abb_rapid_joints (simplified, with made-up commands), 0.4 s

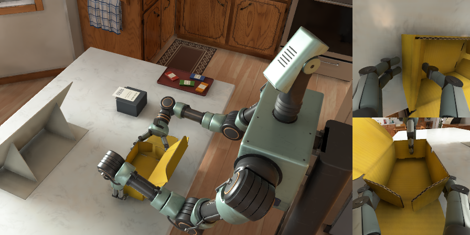R joints 23 9 66 76 -96 -4, 525 -97 959, -5 93 -37, 100 5 -1, 126, tips 0 -86 140, 12 69 149, -12 70 146. L joints 22 -10 91 11 -111 98, 521 95 957, 0 -34 -94, 0 -94 34, 43, tips 0 30 145, 12 -31 146, -12 -28 146. Torso joints 814. Base. Camera 58 787 2073, 27 -69 -67, -91 -41 4
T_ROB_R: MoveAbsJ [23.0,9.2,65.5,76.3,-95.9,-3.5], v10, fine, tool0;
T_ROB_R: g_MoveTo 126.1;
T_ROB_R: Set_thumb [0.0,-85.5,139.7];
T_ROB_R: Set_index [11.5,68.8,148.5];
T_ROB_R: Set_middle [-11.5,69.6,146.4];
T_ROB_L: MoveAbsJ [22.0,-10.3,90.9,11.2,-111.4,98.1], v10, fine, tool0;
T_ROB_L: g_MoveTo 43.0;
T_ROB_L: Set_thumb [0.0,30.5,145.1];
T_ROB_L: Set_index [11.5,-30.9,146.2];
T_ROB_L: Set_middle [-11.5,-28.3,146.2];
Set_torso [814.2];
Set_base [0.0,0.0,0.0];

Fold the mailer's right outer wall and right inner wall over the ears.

T_ROB_R: MoveAbsJ [22.9,9.3,65.5,76.4,-95.8,-3.7], v10, fine, tool0;
T_ROB_R: g_MoveTo 121.3;
T_ROB_R: Set_thumb [0.0,-80.8,142.2];
T_ROB_R: Set_index [11.5,63.3,150.6];
T_ROB_R: Set_middle [-11.5,68.9,146.5];
T_ROB_L: MoveAbsJ [22.0,-9.9,91.0,11.5,-111.4,98.0], v10, fine, tool0;
T_ROB_L: g_MoveTo 25.5;
T_ROB_L: Set_thumb [0.0,19.1,142.8];
T_ROB_L: Set_index [11.5,-23.6,144.9];
T_ROB_L: Set_middle [-11.5,-20.9,144.9];
